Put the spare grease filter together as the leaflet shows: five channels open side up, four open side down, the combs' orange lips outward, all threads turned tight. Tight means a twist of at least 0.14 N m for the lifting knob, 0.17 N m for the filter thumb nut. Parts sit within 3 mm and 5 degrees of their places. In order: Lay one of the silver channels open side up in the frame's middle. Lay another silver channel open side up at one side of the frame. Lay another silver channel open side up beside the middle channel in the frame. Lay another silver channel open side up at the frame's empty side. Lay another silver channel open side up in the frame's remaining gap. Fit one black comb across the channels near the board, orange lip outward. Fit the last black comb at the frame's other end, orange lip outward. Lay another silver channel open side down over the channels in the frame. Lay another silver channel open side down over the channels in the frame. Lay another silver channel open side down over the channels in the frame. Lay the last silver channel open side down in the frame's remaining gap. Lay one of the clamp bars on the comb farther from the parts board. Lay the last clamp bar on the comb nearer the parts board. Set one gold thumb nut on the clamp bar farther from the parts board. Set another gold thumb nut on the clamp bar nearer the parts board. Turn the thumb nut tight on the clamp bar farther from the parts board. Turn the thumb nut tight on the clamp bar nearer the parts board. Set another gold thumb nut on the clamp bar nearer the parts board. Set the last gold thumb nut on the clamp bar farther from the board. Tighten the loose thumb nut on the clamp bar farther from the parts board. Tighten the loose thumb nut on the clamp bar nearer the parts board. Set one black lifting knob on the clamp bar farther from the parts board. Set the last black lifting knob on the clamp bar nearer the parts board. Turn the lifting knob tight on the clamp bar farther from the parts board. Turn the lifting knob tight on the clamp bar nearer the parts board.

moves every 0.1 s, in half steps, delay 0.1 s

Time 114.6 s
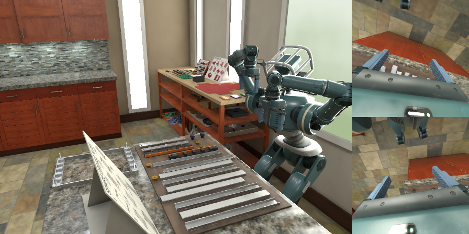C519 R599590613500600500544500410110e593556685 L602612531500600499544500410110e675574518

hold
R500496500 L500496500
R500486500e500486500 L500486500e500486500
R500474500e500472500 L500474500e500472500
R500462500e500462500 L500462500e500462500
R500452500e501460497 L500452500e499458503
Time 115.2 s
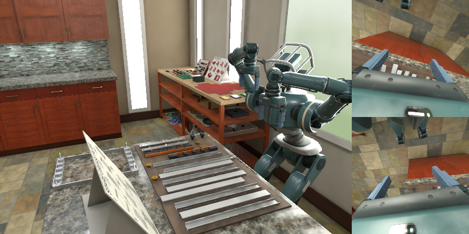C519 R599586613500600500544500410110e593553685 L602608531500600499544500410110e675571518

R500450500e501458497 L500450500e499456503
R500454500e500458500 L500454500e501456502
R500458500e500458500 L500458500e500458500
R500460500e500458500 L500460500e500460500
R500460500e500458500 L500460500e500460500
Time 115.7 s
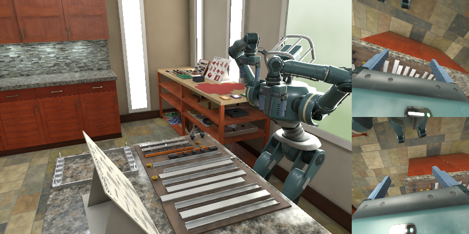C519 R599573613500600500544500410110e593541685 L602596532500600499544499410110e674559519

R500458500e500458500 L500458500e500458500
R500460500e500458500 L500460500e500458500
R500458500e500458500 L500458500e500458500
R500458500e500458500 L500458500e500458500
R500458500e500458500 L500458500e500458500
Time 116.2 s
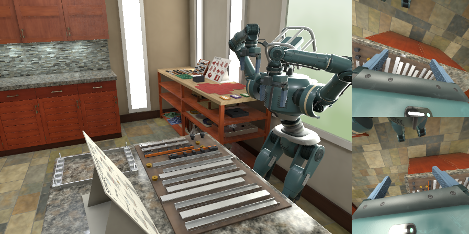C519 R599562613500600500544500410110e594530685 L602584532500600499544500410110e674548519

R500462500e498460501 L500462500e500460500
R500466500e498460501 L500466500e501462497
R500474500e497462503 L500474500e502466495
R500486500e499476503 L500486500e501480497
hold
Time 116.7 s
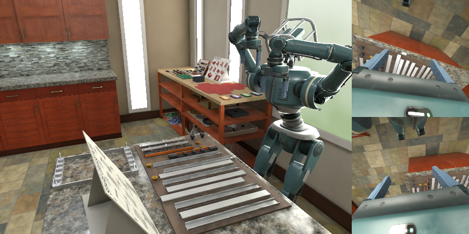C519 R599553613500600500544500410110e593519685 L602575532500600499544500410110e675537518

hold
hold
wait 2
B503503502
B509508504
B514513507
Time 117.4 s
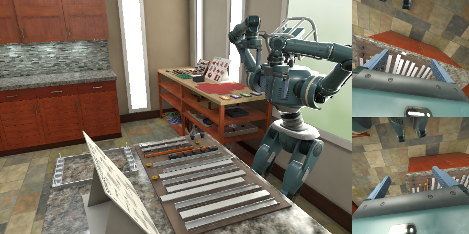C519 R599553613500600500545500411110e593518685 L602575531500600499544499410110e675537518

B519517509
B524522512
B528526514
B531529516
B535532517
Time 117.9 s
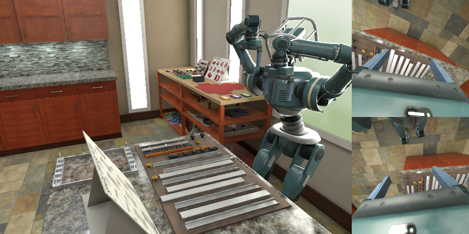C519 R594553597500600500548500412110e586518668 L601575515500600499548499412110e674537504

B537535518
L499500498 B539537520
B540538521
B541538521
B541538520
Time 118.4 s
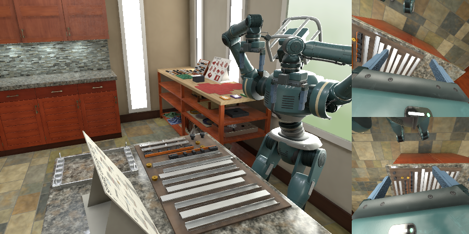C519 R588553565500600500554500416110e574518636 L600575484500600499554500416110e674537479

B541537520
B539536519
B536534518
B534532517
B531529516
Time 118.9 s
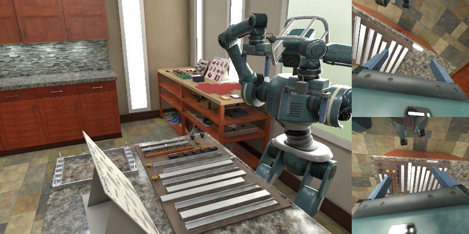C519 R583553532500600500560500420110e565518602 L602575452500600500560500420110e675537452

B527525514
B522520511
B518516509
B513512506
B507507504
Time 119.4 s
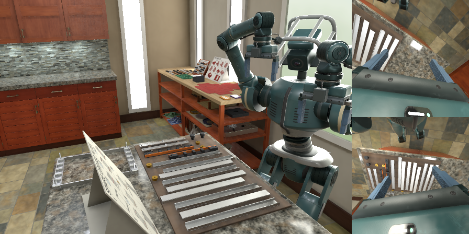C519 R582553510500600500564500423110e560518580 L604575432500600500564500423110e678537435

hold
hold
hold
hold
hold
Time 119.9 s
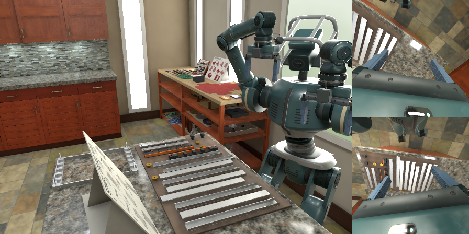C519 R582553508500600500564500424110e559518577 L605575430500600499564499423110e678537433

hold
hold
hold
L501500497500498500500
L507498495500496500500
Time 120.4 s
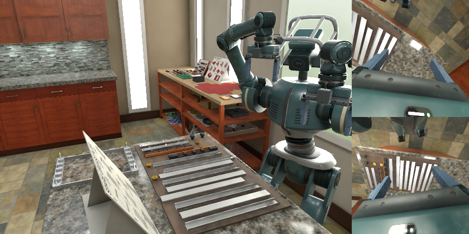C519 R582553508500600500564500424110e559518577 L605575429500600499564499423110e678537433

L514494492501494502500
L520492490500490504500
L525490486500486504500
L530490484501482504500e533500507
L536488482502480506500e538500509
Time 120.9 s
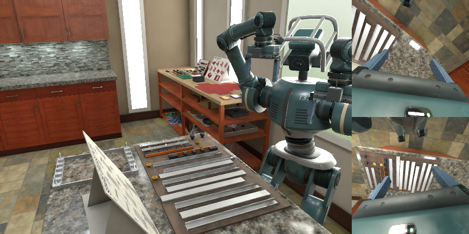C519 R582553508500600500564500424110e559518577 L610573426498600499571501430110e683538433

L542488480502478506500e543508507
L548488480505476507500e546514504
L550490479505472509500e553518505
L552494480506470510500e556522506
L556498483508470510500e556528506
